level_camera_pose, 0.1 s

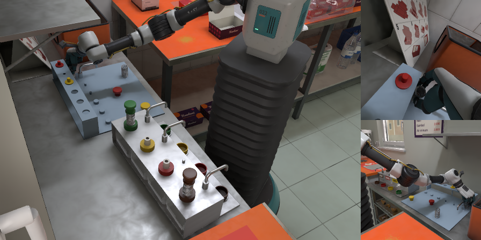R -438 979 1407, -22 97 -13, -51 0 86, 24, tips 15 26 124, 24 65 125, 6 66 125, -10 40 62, -21 39 55. Base. Camera 1834, 5 67 74, 100 -7 0
R391745602478597487449500586024t500500500i500500500m500500500r500500500l500500500 B500500500

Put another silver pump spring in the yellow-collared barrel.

R391745602478597487449500586009t500509498i499495499m500494498r500500497l500500498
